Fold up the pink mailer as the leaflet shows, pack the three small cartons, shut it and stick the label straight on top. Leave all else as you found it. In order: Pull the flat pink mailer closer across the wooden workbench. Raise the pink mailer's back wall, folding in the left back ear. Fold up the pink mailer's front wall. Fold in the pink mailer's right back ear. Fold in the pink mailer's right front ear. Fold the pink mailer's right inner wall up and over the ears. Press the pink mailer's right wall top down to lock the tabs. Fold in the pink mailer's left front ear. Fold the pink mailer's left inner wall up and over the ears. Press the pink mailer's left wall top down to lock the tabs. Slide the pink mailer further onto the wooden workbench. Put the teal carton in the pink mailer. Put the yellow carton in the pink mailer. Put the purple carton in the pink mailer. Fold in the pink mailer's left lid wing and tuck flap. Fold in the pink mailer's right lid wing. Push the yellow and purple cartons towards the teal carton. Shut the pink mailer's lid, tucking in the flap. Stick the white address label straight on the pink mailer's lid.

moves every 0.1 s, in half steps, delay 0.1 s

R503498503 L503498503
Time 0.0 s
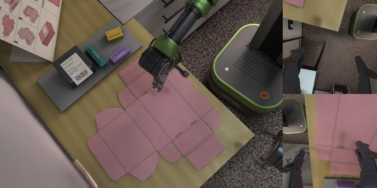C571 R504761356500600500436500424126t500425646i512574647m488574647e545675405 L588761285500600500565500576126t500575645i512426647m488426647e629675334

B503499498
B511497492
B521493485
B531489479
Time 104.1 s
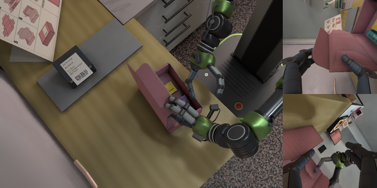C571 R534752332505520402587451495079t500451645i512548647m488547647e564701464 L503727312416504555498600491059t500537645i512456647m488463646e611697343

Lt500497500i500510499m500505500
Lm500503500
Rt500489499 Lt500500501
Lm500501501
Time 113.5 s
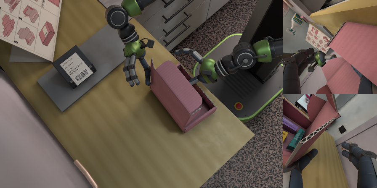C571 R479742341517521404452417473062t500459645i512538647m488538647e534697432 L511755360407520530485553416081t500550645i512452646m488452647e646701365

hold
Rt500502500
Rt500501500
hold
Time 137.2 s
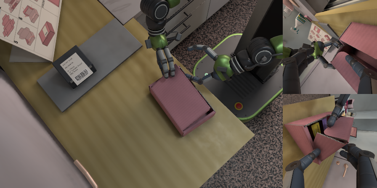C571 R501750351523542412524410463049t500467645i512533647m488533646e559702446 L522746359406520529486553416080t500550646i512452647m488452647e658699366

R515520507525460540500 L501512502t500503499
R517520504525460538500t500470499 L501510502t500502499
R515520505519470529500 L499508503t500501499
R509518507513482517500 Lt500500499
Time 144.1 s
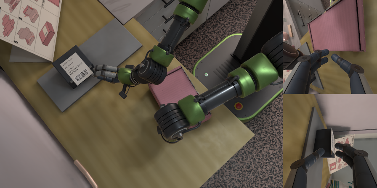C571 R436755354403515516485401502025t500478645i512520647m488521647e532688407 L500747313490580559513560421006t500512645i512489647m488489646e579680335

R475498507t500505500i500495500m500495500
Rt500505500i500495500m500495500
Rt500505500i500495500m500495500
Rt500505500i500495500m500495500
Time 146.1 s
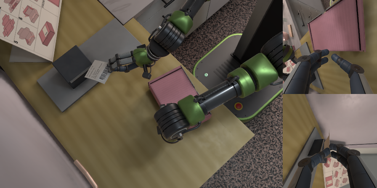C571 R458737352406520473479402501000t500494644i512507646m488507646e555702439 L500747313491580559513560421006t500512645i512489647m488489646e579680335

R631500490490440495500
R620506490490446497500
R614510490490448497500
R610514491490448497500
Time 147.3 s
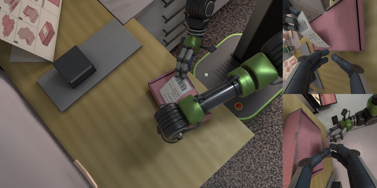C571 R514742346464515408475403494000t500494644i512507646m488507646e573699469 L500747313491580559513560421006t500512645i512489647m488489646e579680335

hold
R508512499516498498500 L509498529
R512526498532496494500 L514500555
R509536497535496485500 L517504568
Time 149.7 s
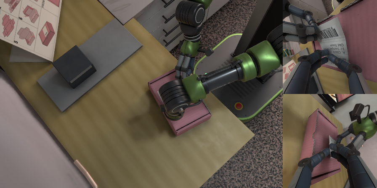C571 R516753346476545414454417469000t500494644i512507646m488507646e568701459 L503757333490580559512560421000t500505643i512489647m488489646e585687345

Lt500526508
Lt500528508
Lt500529507
Rt500503499i500496499m500497499 Lt500530507
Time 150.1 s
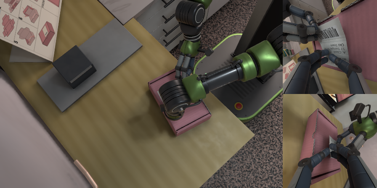C571 R516753346476545414454417469000t500494644i512507646m488507646e568701459 L503756333490580559512560421000t500506643i512489647m488489646e585687345

R498498501t500500499i500499500m500499500 L503518503t500531507
R500496500500502500500t500499500i500502500m500502500 Lt500532507
R500494500t500497500i500503500m500503500 Lt500533507
R500494500500502500500t500496500i500505500m500504500 Lt500534507
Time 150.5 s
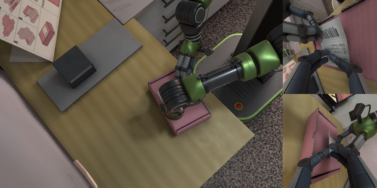C571 R516752346475545414453417470000t500492644i512507646m488507646e568701459 L503756333490580559512560421001t500507644i512489647m488489646e585687345

R498494501500504500500t500493500i500507500m500506500 Lt500534507
R500494500t500493500m500506500 Lt500535507
R500496500500504500500t500494500 Lt500536506
R502498499500504500500t500496500 Lt500537506
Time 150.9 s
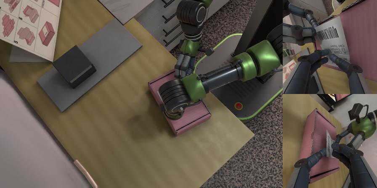C571 R515751346473545415453417471011t500485645i512513646m488513646e568701460 L503756333490580559512560421001t500508644i512489647m488489646e585687345

R501498502502506499500
R501498502502510499500t500499500i500501500 L504520500
R503500501500516500500 L504520500
R505500502500524500500t500501500
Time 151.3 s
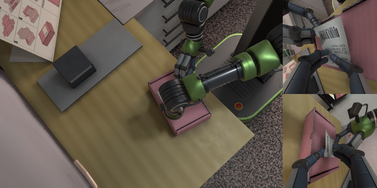C571 R515751346470545416452417472018t500481645i512515646m488515646e568701460 L503756333490580559512560421002t500509644i512489647m488489646e585687345

R507500502500532500500
R507498502500536500500t500502500 L504520499
R510500503500538500500t500502500 L504518499
R513500506499536498500t500503500
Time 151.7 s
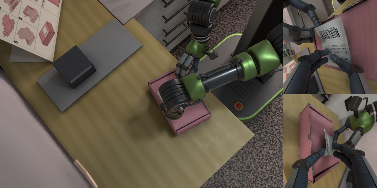C571 R516751346458545421449417480018t500481646i512515646m488515646e568700463 L502756333490580559512560421003t500510644i512489647m488489646e585687345

R518500508499530498500
R525496514499524498500t500503499 Lt500535506
R536494521502518499500t500504498
R538492522515514499500 L504516499
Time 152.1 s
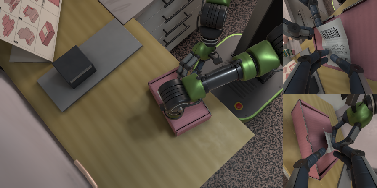C571 R517751347442544432445417492018t500481647i512516646m488515646e566700465 L503756333490580560512561421003t500510644i512489647m488489646e585687345

R526490514535508496500
R513488506553504493500t500504497 L504516500
R503488501569500489500t500504497
R485492506560498490500t500500499 L506516500
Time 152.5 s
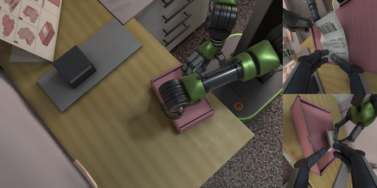C571 R521750349439556444443419482014t500484646i512516646m488515646e563701461 L502755333490580559512560421005t500511644i512489647m488489646e585687345

R461500517540500494500t500498501 L506518500
R447512530520500497500 L506518500
R447520535 L506516500t500531506
R458528531
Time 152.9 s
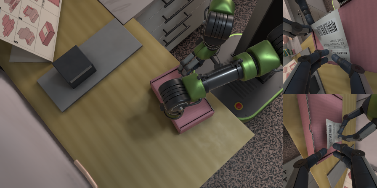C571 R516750352442571461440430461015t500484645i512516646m488515646e561702450 L502755333490580560512560421006t500513645i512489647m488489646e585687345

R475534518 L506514500
R488530507 Lt500529505
R496518500
R499510498
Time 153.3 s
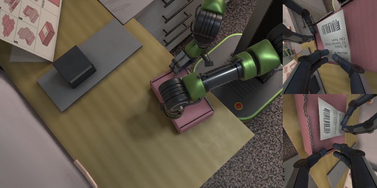C571 R511755356442572462440430460013t500485645i512516646m488515646e562702451 L502754334490580559512560421008t500514646i512489647m488489646e585687345

Rt500496502 Lt500527505
Rt500495502
Rt500493502
Rt500492503 L506514498t500526505
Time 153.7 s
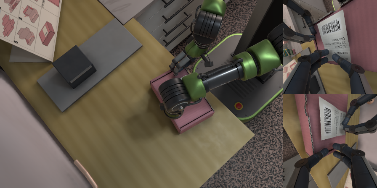C571 R511756357442572462440430460011t500488644i512516646m488515646e562702451 L502754334490580559512560421008t500514646i512489647m488489646e585687345

Rt500491503 L506512498
L518510491501498497500t500525505
Rt500490503 L537510478
Rt500489504 L536510465503498497500t500523504
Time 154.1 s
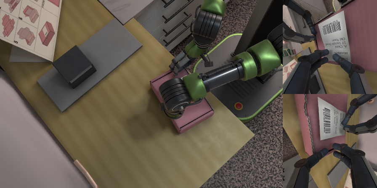C571 R511756357442572462440430460011t500487644i512516646m488515646e562702451 L502754333489580560512560421009t500516647i512489647m488489646e586688345

L508510463504498499500t500521504
Rt500489504 L480508480506498498500t500520503
Rt500488504 L465508509t500519503
R498508501 L463508539504500499500t500518503
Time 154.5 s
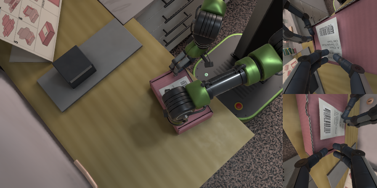C571 R511755356442572462441430460012t500486645i512516646m488515646e562702451 L504754328489578562513563423011t500517647i512489647m488489646e586687343

Rt500487503 L465508560504500499500t500516503
Rt500486503 L484510566506500500500t500512502
Rt500486504 L510510556t500510502
Rt500485504 L539510543t500508502
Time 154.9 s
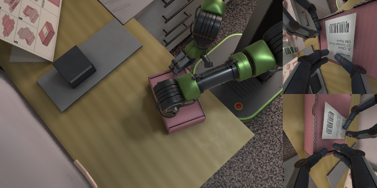C571 R511755356442572462441430460013t500486645i512516646m488515646e562702451 L498753336488577563513564424015t500521648i512489647m488489646e582685344

L562510530504500499500t500505502
Rt500485504 L567508509t500504502
L560508482t500503501
Rt500484504 L546506462t500502501
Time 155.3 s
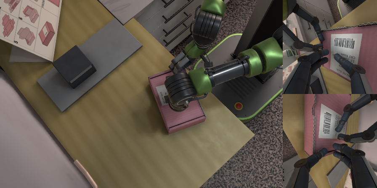C571 R511755356442572462440430460013t500485645i512516646m488515646e562702451 L507753341488576564513565425013t500519648i512489647m488489646e591691348

L538504452t500501500
Rt500484504 L538504465t500501500
Rt500483504 L544506492t500499500
L534506523t500499500
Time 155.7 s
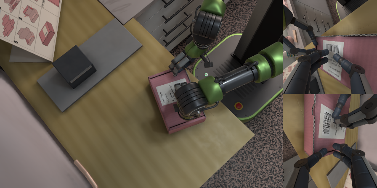C571 R510755356442572462440430460013t500485645i512516646m488515646e562702451 L514754334488576564513566426011t500517647i512489647m488489646e595693347

L507504548t500499499
Rt500482504 L490502559t500499499
L491504557t500499499
L508504538t500498499
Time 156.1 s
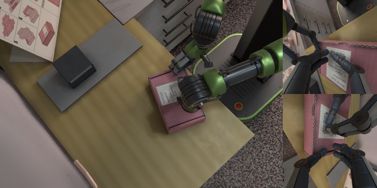C571 R510755356442572462441430460014t500485645i512516646m488515646e562702451 L515755341488576564513565425008t500515646i512489647m488489646e599695350

Rt500482504 L526506512t500498499
Rt500482504 L537506484t500498500
Rt500481504 L538506460
L530504459
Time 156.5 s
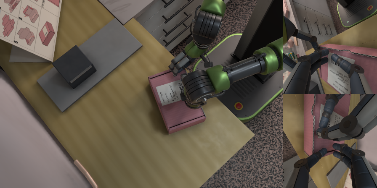C571 R510755356442572462440430460014t500484645i512516646m488515646e562702451 L520756343489576564513565425005t500511645i512489647m488489646e603697352

L516504473
hold
hold
Rt500481504 Lt500503501
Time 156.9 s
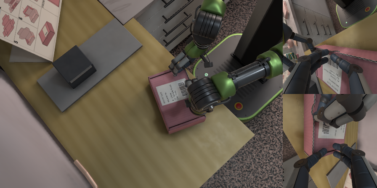C571 R510755356442572462441430460014t500484645i512516646m488515646e562702451 L522756338488576565513566426003t500510645i512489647m488489646e605697351

Rt500480504 Lt500504501
L493502511
L481504529t500505501
L467506538t500505502
L459506534t500506502
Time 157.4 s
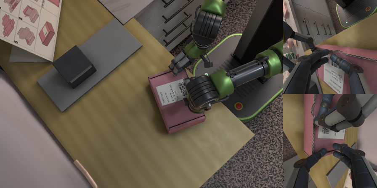C571 R510755356442571462441430460015t500484645i512516646m488515646e562702451 L521756341489576564513565425003t500509644i512489647m488489646e604697351

L452504520
Rt500480504 L447504507t500508503
L441504496
L442504492t500510504
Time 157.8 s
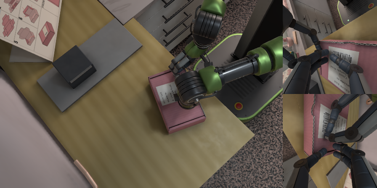C571 R510755356441571462441430460015t500484645i512516646m488515646e562702451 L514756344489576564513565425002t500509644i512489647m488489646e598695351

Rt500479504 L443504491
L445504495t500512504
L445504495t500513505
L446504492
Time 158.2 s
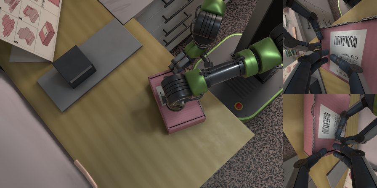C571 R510755356441571461441430460015t500484645i512516646m488515646e562702451 L503756342489576565513565426001t500508644i512489647m488489646e588689348

L451506488t500514505
L464506488t500515505
L480506482t500516505
L497506469t500517505
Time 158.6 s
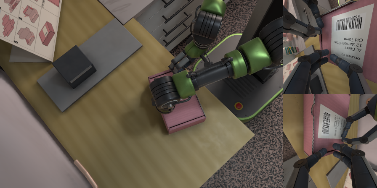C571 R510755356441571461441430460015t500484645i512516646m488515646e562702451 L495756340489576565513566426002t500508644i512489647m488489646e578683345

L506506459
Rt500479504 L516506456500500500500t500518505
L518506457t500518505
L519506459t500519505
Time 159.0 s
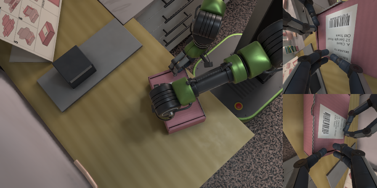C571 R510755356442571461441430461015t500484645i512516646m488515646e562702451 L495755333488575565513566426003t500510645i512489647m488489646e577681342

L517508466
L511508479t500519505
L507508491
Lt500519505
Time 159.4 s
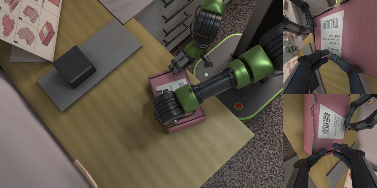C571 R510755356442571461441430460015t500484645i512516646m488515646e562702451 L497755328488575565513566426004t500510645i512489647m488489646e578681339

Lt500520504
hold
Rt500478504 L515508501
L533508507
L550510513
L561512520t500517504
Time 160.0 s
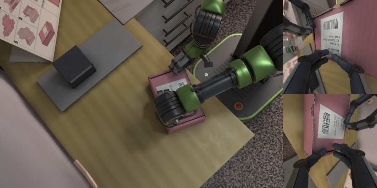C571 R510755356442571461441430460015t500483645i512516646m488515646e562702451 L499754328488576564513566425007t500514645i512489647m488489646e580683340

L564512523
Rt500479504 L565512525
L553510521t500515504
L533510515t500514504
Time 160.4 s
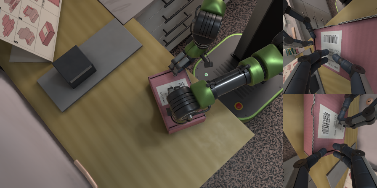C571 R510755356442571461441430460015t500483645i512516646m488515646e562702451 L508754331488576564512565425009t500515646i512489647m488489646e591690344

Lt500513504
Lt500512504
Lt500511503
Lt500510503
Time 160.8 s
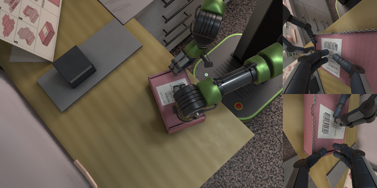C571 R510755356442571462441430460015t500483645i512516646m488515646e562702451 L512754332488576564512565425009t500516647i512489647m488489646e594692346

R501506504t500469501i500509500m500509500 L507502506t500520502i500491500m500491500
R501490504t500461499i500514500m500515500 L507484506t500530500i500482500m500482500
R501476504t500460498i500513500 L507470506t500534499i500482500m500482500
R504466505t500466499 L505460502t500531498m500488500
R483462513495490504500 L519460482507492502500t500522497
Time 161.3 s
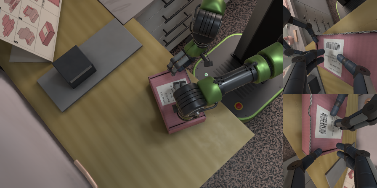C571 R510752356442571461441430460043t500467645i512527646m488527646e562702451 L512752333488576564513565426039t500531647i512476647m488475646e595693346

R443456525485470512500t500485499 L543460448515476507500t500510498
R408456539477452519500t500496500 L566464420524460512500t500489500
R393460546473444525500t500508501 L578470407529454515500t500481501
R390468547471442526500t500520501 L581476404531452514500t500482501
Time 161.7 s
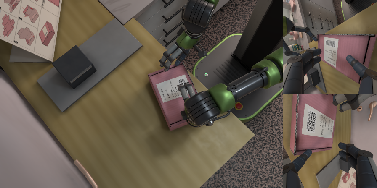C571 R501745359445566448450425457069t500444644i512530646m488530646e565702456 L518745326478570568519571433062t500549644i512470647m488470646e601695345

R386476544469442526500t500521501 L581480402531452514500
R404484536475452524500t500516500 L579486402529452515500
R442492522 L577492403529452515500
R478498510 L563496423523462511500
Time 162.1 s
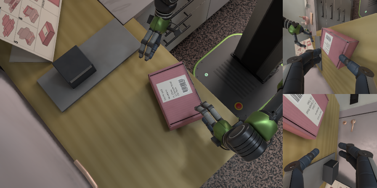C571 R482740365460547421477412459048t500465646i512530646m488530646e569701454 L532740308451554569529584455045t500532645i512470647m488470646e612697341

R500498504499498503500 L539498456515478507500
R503498503 L516498486505492502500
hold
hold
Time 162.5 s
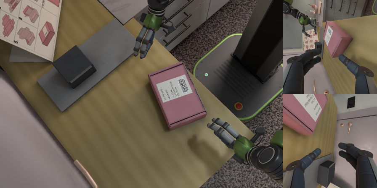C571 R480739367463544418482410460045t500469645i512530646m488530646e569701453 L539740298437543564531590470044t500531645i512470647m488470646e616698339

hold
hold
hold
L503498501
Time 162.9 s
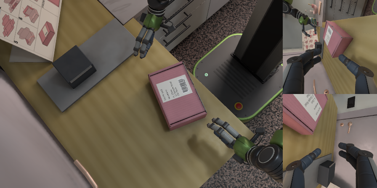C571 R479739367462544418482410460045t500469645i512530646m488530646e569701453 L539740298437544564531590470044t500531645i512470647m488470646e616698339

hold
hold
hold
R503500501
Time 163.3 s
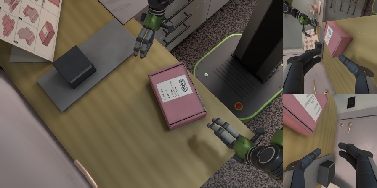C571 R480739367462544418482410460045t500469645i512530646m488530646e569701453 L539740298437544564531590470044t500531645i512470647m488470646e616698339

hold
hold
hold
hold
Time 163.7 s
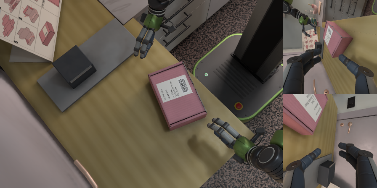C571 R480739366462544418482410460045t500469645i512530646m488530646e569701453 L539740298437544564531590470044t500531645i512470647m488470646e616698339

hold
hold
hold
R501498502
done
